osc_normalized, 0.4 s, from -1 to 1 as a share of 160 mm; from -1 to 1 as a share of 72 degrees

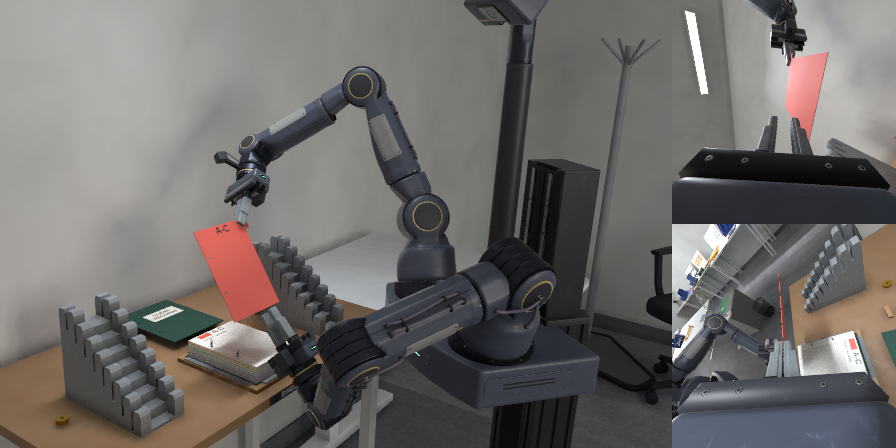R 482 -280 337, 30 75 -59, 51 -65 -56, 0. L 448 -91 180, 43 -55 71, 44 -56 -70, 18. Base. Camera 718 1175 746, -29 -92 -27, -95 29 4

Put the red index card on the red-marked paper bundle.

[0.102, 0.060, 0.080, 0.106, 0.084, -0.005, 1.00, 0.002, 0.000, 0.000, 0.000, 0.000, 0.000, 0.66, 0.000, 0.000, 0.000]
